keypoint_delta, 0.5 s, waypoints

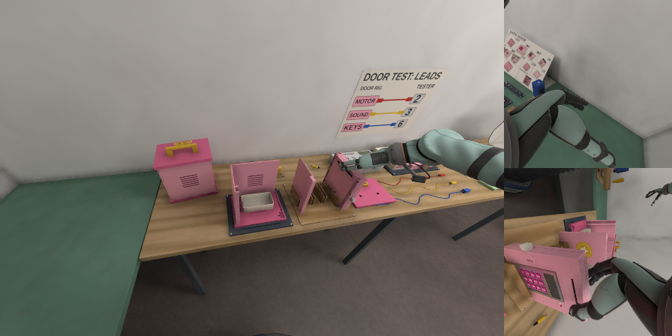R 346 365 431, -12 75 65, -98 0 -18, 46, tips 12 10 105, 20 69 105, 5 68 105. L -482 117 111, -59 50 64, 55 -33 77, 81, tips 13 10 103, 18 -89 104, 3 -89 105. Base. Head -10 32. Camera 528, 2 66 75, 100 -3 0

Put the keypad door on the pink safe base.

R499520499506500501497500500t500500500i500501500m501500500 L499500500501500500501500500 B500500500
